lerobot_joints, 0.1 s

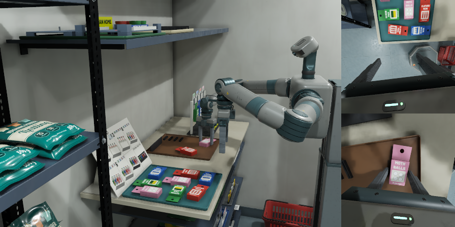R joints 81 40 -95 99 81 -80 -8, 612 -219 22, 0 0 -100, -93 37 0, 72. L joints 104 79 -84 120 102 -105 43, 443 460 267, 0 0 -100, 0 -100 0, 128. Torso joints 745. Base. Camera 333 1854 788, 23 -94 -26, -97 -24 -2
{"right_j1.pos": 81.4, "right_j2.pos": 40.0, "right_j3.pos": -95.4, "right_j4.pos": 99.0, "right_j5.pos": 81.5, "right_j6.pos": -80.1, "right_j7.pos": -8.0, "right_grip.pos": 56, "left_j1.pos": 104.0, "left_j2.pos": 78.9, "left_j3.pos": -84.2, "left_j4.pos": 119.7, "left_j5.pos": 102.3, "left_j6.pos": -105.5, "left_j7.pos": 42.6, "left_grip.pos": 100, "t1.pos": 745.1, "forward.pos": 0.0, "left.pos": 0.0, "turn_left.pos": 0.0}

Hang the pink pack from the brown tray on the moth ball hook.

{"right_j1.pos": 81.3, "right_j2.pos": 40.0, "right_j3.pos": -95.5, "right_j4.pos": 99.0, "right_j5.pos": 81.5, "right_j6.pos": -80.2, "right_j7.pos": -7.9, "right_grip.pos": 54, "left_j1.pos": 104.0, "left_j2.pos": 78.9, "left_j3.pos": -84.2, "left_j4.pos": 119.7, "left_j5.pos": 102.3, "left_j6.pos": -105.5, "left_j7.pos": 42.6, "left_grip.pos": 100, "t1.pos": 745.1, "forward.pos": 0.0, "left.pos": 0.1, "turn_left.pos": 0.0}
